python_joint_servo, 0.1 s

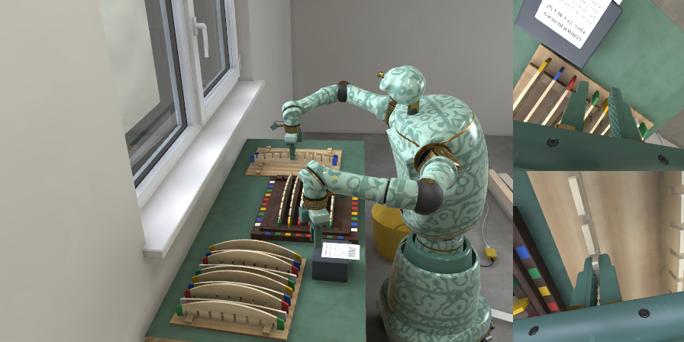R joints 117 58 -103 98 -118 102 19, 558 -332 74, 1 0 -100, -20 -98 0, 5. L joints 138 67 -113 91 141 -118 73, 534 438 165, -1 1 -100, -20 98 1, 25. Torso joints 164. Base. Camera 654 1621 1001, 3 -89 -45, -100 0 -6
right.servo_j([2.050, 1.013, -1.794, 1.715, -2.052, 1.784, 0.337])
right.gripper.move(0.005)
left.servo_j([2.403, 1.169, -1.970, 1.590, 2.458, -2.056, 1.283])
left.gripper.move(0.025)
torso.move(0.164)
base.move(0.000, 0.000, 0.000)

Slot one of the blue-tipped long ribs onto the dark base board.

right.servo_j([2.116, 0.992, -1.787, 1.705, -2.042, 1.862, 0.291])
right.gripper.move(0.000)
left.servo_j([2.402, 1.170, -1.970, 1.589, 2.457, -2.056, 1.282])
